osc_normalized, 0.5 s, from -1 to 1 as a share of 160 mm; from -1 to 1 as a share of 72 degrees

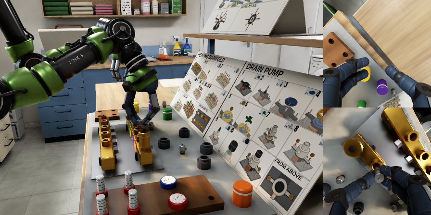R 511 -70 128, -6 5 -100, -82 56 8, 8, tips 0 -12 145, 12 13 147, -12 14 147. L 514 449 160, 0 0 -100, 72 70 -1, 28, tips 0 23 145, 12 -22 146, -12 -22 146. Base. Camera 404 -755 377, 23 93 -30, 97 -25 -2

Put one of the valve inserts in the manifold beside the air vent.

[0.005, -0.009, -0.179, 0.000, 0.000, 0.000, 1.00, 0.000, 0.000, 0.000, 0.000, 0.000, 0.000, 0.000, 0.000, 0.000, 0.000, 0.000, 0.000, 0.000, 0.000, 0.000, 0.56, 0.000, 0.000, 0.000, 0.000, 0.000, 0.000, 0.000, 0.000, 0.000, 0.000, 0.000, 0.000]
